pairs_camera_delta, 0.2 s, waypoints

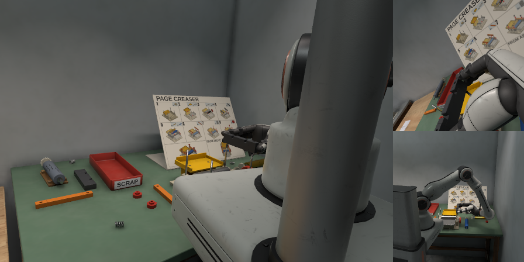R 149 33 794, -79 21 -58, -61 -21 76, 127, tips 20 -9 177, 33 140 179, 9 138 178, -14 61 79, -31 60 72. Base. Camera 335, 8 -98 -20

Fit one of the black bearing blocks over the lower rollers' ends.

position x=+0 y=+3 z=+1 rotation rx=-0.7 ry=+0.2 rz=+0.8 grip=-15 thumb thumb_x=+2 thumb_y=+43 thumb_z=+4 index index_x=-1 index_y=-16 index_z=+3 middle middle_x=+0 middle_y=-17 middle_z=-1 ring ring_x=+0 ring_y=+0 ring_z=+0 little little_x=+1 little_y=+0 little_z=+0 | base forward=+0 left=+0 turn_left=+0.0
